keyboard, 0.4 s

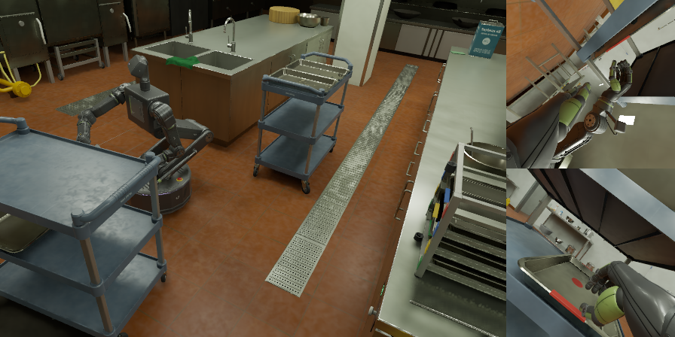R -943 1152 1603, -9 79 -61, -11 -62 -78, 26, tips 15 26 124, 21 67 125, 4 67 125, -13 67 121, -28 70 109. L -818 1141 1803, -39 -91 -12, 86 -41 30, 30, tips 55 -104 74, 27 -144 97, 4 -154 102, -18 -145 97, -40 -124 84. Base. Camera 1762, 4 55 84, 100 -7 0

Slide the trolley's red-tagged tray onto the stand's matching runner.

R> d4 f15 s9 L> x1
